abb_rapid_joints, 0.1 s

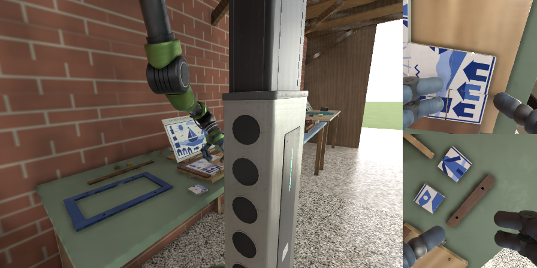R joints 70 10 82 37 -108 71, 279 -591 160, 0 0 -100, -70 -71 0, 48, tips 0 -33 130, 12 32 131, -12 32 131. L joints -65 13 59 37 -89 63, 194 -185 54, 0 0 -100, -100 -7 0, 49, tips 0 32 129, 12 -34 131, -12 -34 131. Torso joints 831. Base. Camera -294 455 358, 65 -73 -21, -75 -66 -3
T_ROB_R: MoveAbsJ [70.4,9.6,82.5,37.3,-107.8,71.0], vmax, fine, tool0;
T_ROB_R: g_MoveTo 48.4;
T_ROB_R: Set_thumb [0.0,-33.4,130.2];
T_ROB_R: Set_index [11.5,32.0,130.9];
T_ROB_R: Set_middle [-11.5,32.1,131.1];
T_ROB_L: MoveAbsJ [-65.3,13.4,59.1,37.0,-88.9,63.1], vmax, fine, tool0;
T_ROB_L: g_MoveTo 48.9;
T_ROB_L: Set_thumb [0.0,32.4,129.0];
T_ROB_L: Set_index [11.5,-33.5,131.3];
T_ROB_L: Set_middle [-11.5,-33.7,131.1];
Set_torso [831.4];
Set_base [0.0,0.0,0.0];

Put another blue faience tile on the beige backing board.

T_ROB_R: MoveAbsJ [70.4,9.5,82.6,37.3,-107.8,71.0], vmax, fine, tool0;
T_ROB_R: g_MoveTo 48.7;
T_ROB_R: Set_thumb [0.0,-33.2,130.1];
T_ROB_R: Set_index [11.5,32.2,130.9];
T_ROB_L: MoveAbsJ [-63.5,2.3,74.5,40.1,-83.4,77.0], vmax, fine, tool0;
T_ROB_L: g_MoveTo 48.0;
T_ROB_L: Set_thumb [0.0,32.3,129.0];
T_ROB_L: Set_index [11.5,-32.8,131.0];
T_ROB_L: Set_middle [-11.5,-31.8,130.8];
Set_base [-0.1,0.0,0.0];
